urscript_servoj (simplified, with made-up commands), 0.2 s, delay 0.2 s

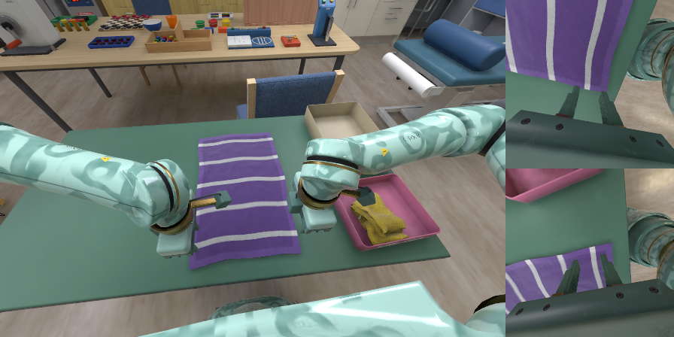R joints 90 44 -96 142 -139 107 -22, 309 -152 889, 0 -1 -100, -100 6 0, 38. L joints 102 30 -109 137 106 -92 43, 307 102 884, 1 1 -100, -100 5 -1, 37. Torso joints 283. Base. Head -9 53. Camera 162 -12 1309, 59 -9 -80, -16 -99 0
right: servoj([1.5694, 0.7706, -1.6778, 2.4699, -2.4183, 1.8630, -0.3917])
right: rq_move(167)
left: servoj([1.7850, 0.5216, -1.8962, 2.3911, 1.8497, -1.6111, 0.7479])
left: rq_move(169)
set_torso([0.283])
set_base([0.000, 0.000, 0.0000])
set_head([-0.1563, 0.9250])

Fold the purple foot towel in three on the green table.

right: servoj([1.5465, 0.6675, -1.6866, 2.4891, -2.4606, 1.8973, -0.2869])
right: rq_move(174)
set_base([0.000, 0.000, 0.0003])
